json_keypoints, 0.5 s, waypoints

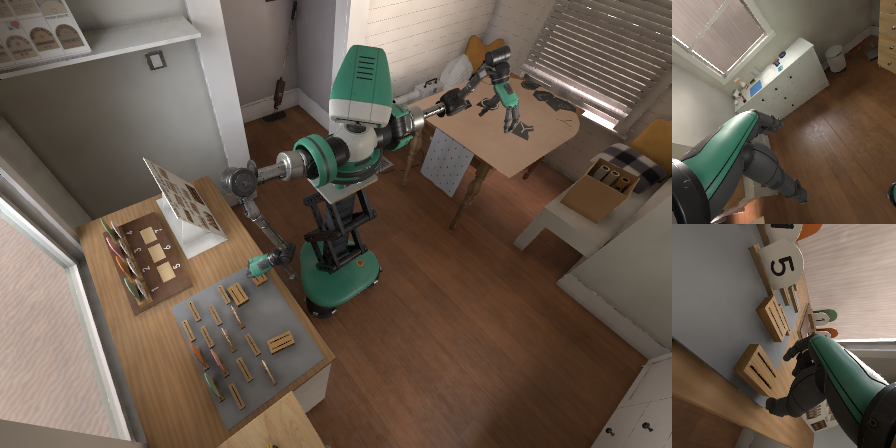R 90 -543 62, -57 1 -82, -2 -100 0, 44, tips 15 6 124, 15 86 125, 6 43 75, -10 40 66, -21 39 59. L 343 392 592, 0 0 -100, -100 0 0, 96, tips 15 12 123, 21 -106 124, 4 -106 125, -13 -107 122, -28 -104 102. Base. Camera 782 -745 1268, -46 41 -79, 60 79 6
{"right": {"points": [158.2, -544.4, 161.0, 90.4, -511.3, 62.5, 89.3, -574.8, 62.4], "thumb": [15.3, 6.4, 124.3], "index": [15.3, 86.4, 125.5], "middle": [6.3, 43.5, 74.7], "ring": [-9.7, 40.2, 65.9], "little": [-20.8, 39.1, 59.3]}, "left": {"points": [342.9, 392.3, 711.5, 284.6, 392.4, 591.7, 400.6, 392.3, 591.3], "thumb": [15.0, 12.0, 123.1], "index": [21.1, -105.7, 124.2], "middle": [4.0, -106.2, 125.3], "ring": [-12.5, -106.9, 121.5], "little": [-28.1, -104.4, 102.2]}, "base": [0.0, 0.0, 0.000]}

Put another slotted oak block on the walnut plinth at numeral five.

{"right": {"points": [161.7, -546.9, 126.5, 93.2, -513.9, 28.4, 92.6, -577.1, 27.9], "thumb": [15.2, 6.3, 124.3], "index": [15.3, 85.7, 125.6], "middle": [6.3, 43.5, 74.8], "ring": [-9.8, 40.2, 65.6], "little": [-20.5, 39.1, 59.3]}, "left": {"points": [343.0, 392.2, 711.5, 284.6, 392.3, 591.7, 400.6, 392.2, 591.3]}}
